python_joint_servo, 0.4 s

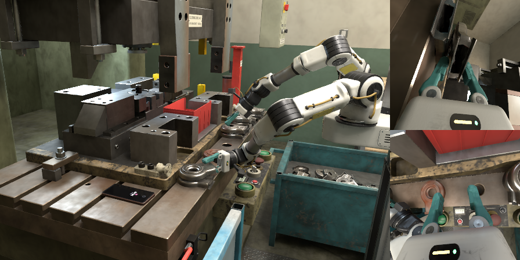R joints -76 63 -61 109 -66 -26 -63, 535 15 138, 64 9 -77, 14 -99 0, 46. L joints 41 101 47 89 2 -106 -134, 532 312 45, 58 81 -2, 1 2 100, 23. Torso joints 772. Camera 174 1362 533, 34 -89 -30, -93 -37 2
right.servo_j([-1.331, 1.103, -1.061, 1.910, -1.147, -0.453, -1.100])
right.gripper.move(0.046)
left.servo_j([0.713, 1.770, 0.812, 1.562, 0.034, -1.852, -2.346])
left.gripper.move(0.023)
torso.move(0.772)

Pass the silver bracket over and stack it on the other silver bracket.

right.servo_j([-1.328, 1.105, -1.060, 1.908, -1.147, -0.454, -1.101])
left.servo_j([0.710, 1.773, 0.811, 1.556, 0.035, -1.850, -2.346])
left.gripper.move(0.044)
